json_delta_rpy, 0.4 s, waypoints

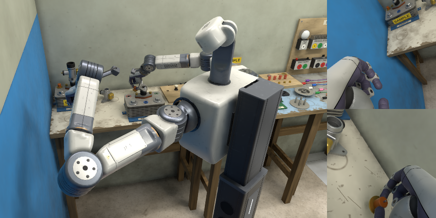R 741 -202 50, 1 1 -100, 100 -1 1, 5, tips 18 32 107, 18 60 108, 7 45 63, -10 43 56, -22 42 50. L 376 353 293, 0 -1 -100, -100 9 0, 7, tips 18 -31 107, 18 -63 108, 6 -43 74, -10 -40 66, -21 -39 60. Base. Camera -475 832 879, 59 -62 -52, -71 -70 3

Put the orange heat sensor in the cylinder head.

{"right": {"position": {"x": -29.9, "y": 43.3, "z": 53.6}, "rotation": {"roll": 2.0, "pitch": -0.2, "yaw": -4.0}, "grip": 0.00, "thumb": {"thumb_x": -0.1, "thumb_y": 6.3, "thumb_z": -3.3}, "index": {"index_x": 1.6, "index_y": -8.9, "index_z": -4.8}, "middle": {"middle_x": 0.0, "middle_y": 0.1, "middle_z": 0.0}, "ring": {"ring_x": -0.1, "ring_y": 0.3, "ring_z": -0.2}, "little": {"little_x": 0.4, "little_y": 0.0, "little_z": 0.0}}, "left": {"position": {"x": -0.4, "y": 0.1, "z": 0.1}, "thumb": {"thumb_x": 0.3, "thumb_y": 0.2, "thumb_z": 0.0}, "index": {"index_x": 0.0, "index_y": 0.4, "index_z": -0.1}, "middle": {"middle_x": -0.2, "middle_y": -0.2, "middle_z": 0.0}, "ring": {"ring_x": 0.4, "ring_y": 0.4, "ring_z": -0.6}, "little": {"little_x": -0.1, "little_y": -0.4, "little_z": -0.6}}, "base": {"forward": -0.1, "left": -0.1, "turn_left": 0.0}}
